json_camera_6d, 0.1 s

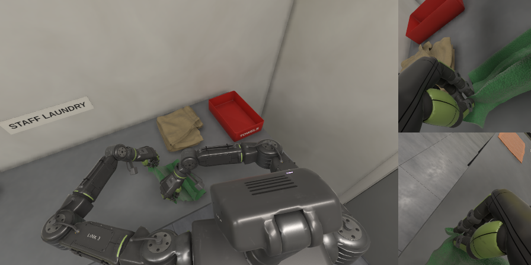R -109 280 845, 4 64 77, -84 44 -32, 0, tips 16 38 125, 22 51 126, 4 51 126, -13 47 122, -27 48 109. L -225 159 955, 5 62 78, -80 49 -34, 0, tips 18 -45 122, 22 -60 126, 4 -54 125, -13 -50 122, -28 -52 109. Base. Camera 973, -4 -64 -77
{"right": {"position": [-0.109, 0.280, 0.845], "rotation": [0.539, 0.631, -0.558, -0.841, 0.436, -0.320], "gripper": 0.000, "thumb": [0.016, 0.038, 0.125], "index": [0.022, 0.051, 0.126], "middle": [0.004, 0.051, 0.126], "ring": [-0.013, 0.047, 0.122], "little": [-0.027, 0.048, 0.109]}, "left": {"position": [-0.225, 0.159, 0.955], "rotation": [0.599, 0.608, -0.521, -0.800, 0.493, -0.343], "gripper": 0.000, "thumb": [0.018, -0.045, 0.122], "index": [0.022, -0.060, 0.126], "middle": [0.004, -0.054, 0.125], "ring": [-0.013, -0.050, 0.122], "little": [-0.028, -0.052, 0.109]}, "base": [0.000, 0.000, 0.000]}

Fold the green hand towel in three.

{"right": {"position": [-0.109, 0.280, 0.844], "rotation": [0.539, 0.630, -0.558, -0.841, 0.436, -0.320], "gripper": 0.000, "thumb": [0.020, 0.073, 0.107], "index": [0.019, 0.030, 0.116], "middle": [0.005, 0.042, 0.121], "ring": [-0.013, 0.047, 0.122], "little": [-0.027, 0.048, 0.109]}, "left": {"position": [-0.225, 0.158, 0.954], "rotation": [0.598, 0.609, -0.521, -0.800, 0.493, -0.343], "gripper": 0.000, "thumb": [0.019, -0.068, 0.110], "index": [0.019, -0.039, 0.118], "middle": [0.005, -0.046, 0.121], "ring": [-0.013, -0.050, 0.122], "little": [-0.028, -0.053, 0.109]}, "base": [0.000, 0.000, 0.000]}
